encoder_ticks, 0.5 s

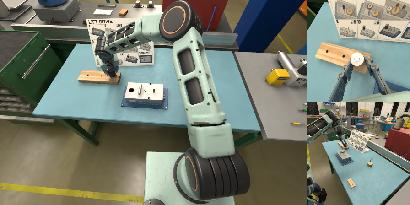R joints -9 61 49 83 -78 42 -120, 598 418 93, 41 21 -89, 46 -89 0, 44. Torso joints 429. Base. Camera -9 138 692, 54 1 -84, 3 -100 0
1951,2739,2609,2993,1163,2523,685,44,429,0,0,2048

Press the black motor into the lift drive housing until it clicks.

2001,2670,2658,3056,1193,2548,677,34,430,0,0,2048
